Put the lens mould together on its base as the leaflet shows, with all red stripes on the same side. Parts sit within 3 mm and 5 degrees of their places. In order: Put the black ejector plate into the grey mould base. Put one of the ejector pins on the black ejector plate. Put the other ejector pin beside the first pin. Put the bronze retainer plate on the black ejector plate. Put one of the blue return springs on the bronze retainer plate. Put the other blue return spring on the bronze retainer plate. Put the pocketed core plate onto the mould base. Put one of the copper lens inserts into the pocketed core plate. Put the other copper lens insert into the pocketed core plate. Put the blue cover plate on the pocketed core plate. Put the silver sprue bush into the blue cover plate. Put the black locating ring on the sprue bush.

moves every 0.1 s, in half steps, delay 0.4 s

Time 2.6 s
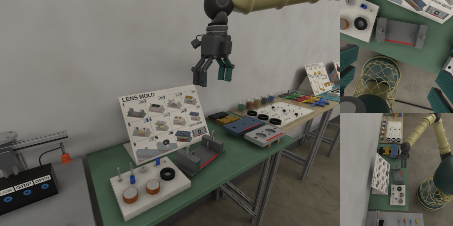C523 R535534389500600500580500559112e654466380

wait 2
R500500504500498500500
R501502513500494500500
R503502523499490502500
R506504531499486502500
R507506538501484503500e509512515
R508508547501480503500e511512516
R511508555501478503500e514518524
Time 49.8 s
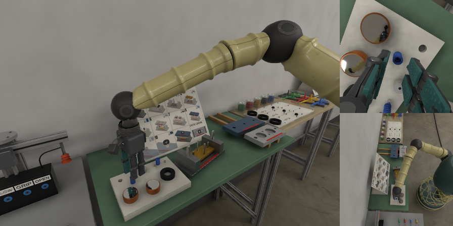C523 R467604361500600500431500572032e578504383

R500500500500500500476
hold
hold
hold
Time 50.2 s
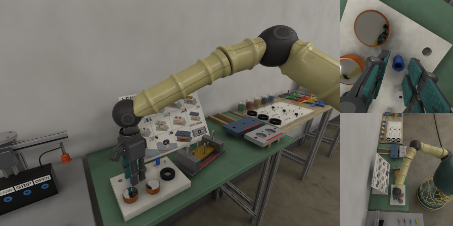C523 R467607361500600500431500572032e577505383

hold
hold
R500484500
R502466501
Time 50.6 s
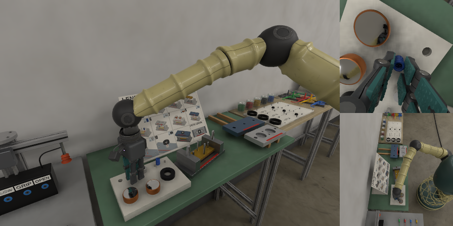C523 R467608361500600500431500572016e577505383

R507442503
R515424505e530468502
R534418517e548462510
R552426530e563460517
R567434536e575462524
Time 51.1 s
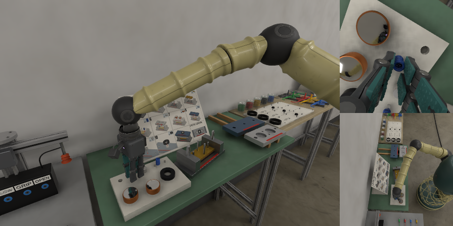C523 R467603361500600500431500572016e579502382

R574442540e580466527
R580452542e584470528
R583460545e584474528
R584464546e586478527
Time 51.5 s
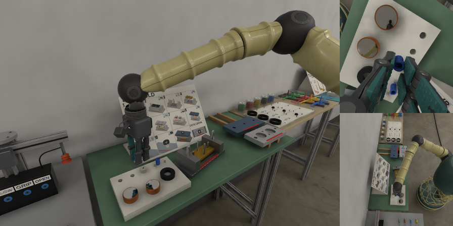C523 R474588365499600501431499572016e589495384

R584470546e587484526
R586480547e589490526
R586494547e586496527
R582520547e577506530
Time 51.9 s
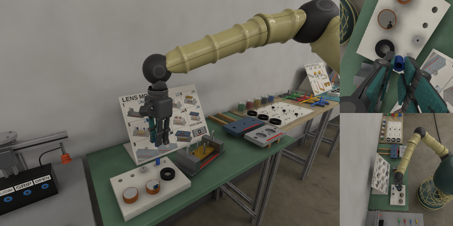C523 R491576374499600500431499572016e607488391

R574546541e563516530
R552566530e538522528
R533576519
R517570510
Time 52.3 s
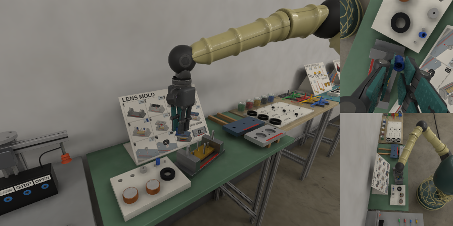C523 R512572386499600500431499572016e631486398

R508558506
R504540502
R501526498
hold
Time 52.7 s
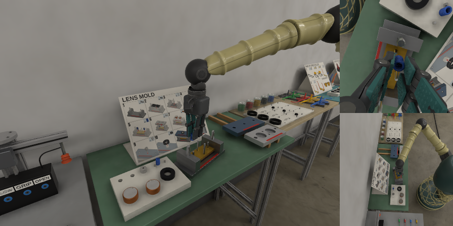C523 R523587392500600500431500572016e636490403

R500502500
hold
hold
hold
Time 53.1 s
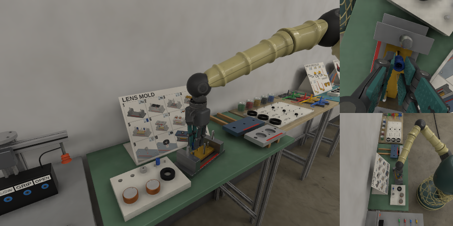C523 R524595392500600500431500572016e635492404

R498502499e499508506
R498508499
R500510500
R500510500
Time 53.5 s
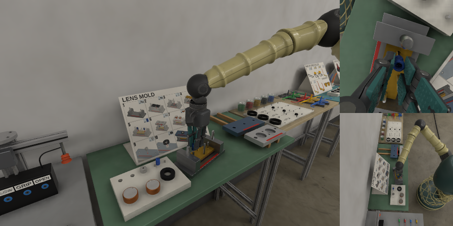C523 R524595392500600500431500572016e635492404

R498510499
R498510499
R500510500
R500512500
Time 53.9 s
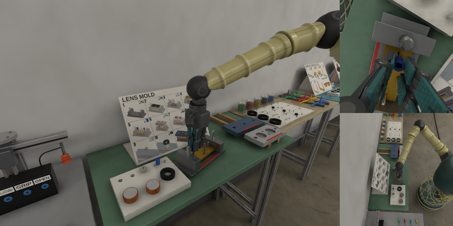C523 R524597392500600500431500572016e634493405

R500512500
R500510500
R500510500
R500510500
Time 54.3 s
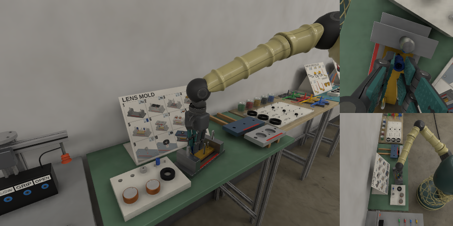C523 R523600392500600500431500572016e634494406

R500510500
R500510500
R500510500
R500510500
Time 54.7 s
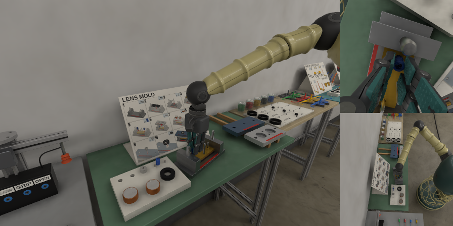C523 R523602392500600500431500572016e633495406

R500506500
hold
hold
R500500500500500500513
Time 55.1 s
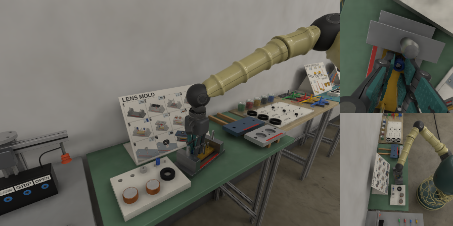C523 R523604392500600500431500572016e632495406

hold
hold
hold
R498492499
R500476500
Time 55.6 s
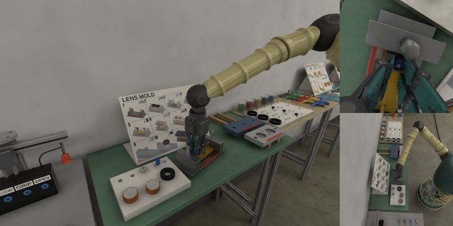C523 R523605392500600500431500572029e632496407

R499452497e514486493
R497426497e518480488
R487412490500500500503e511472481
R473410477e492470473
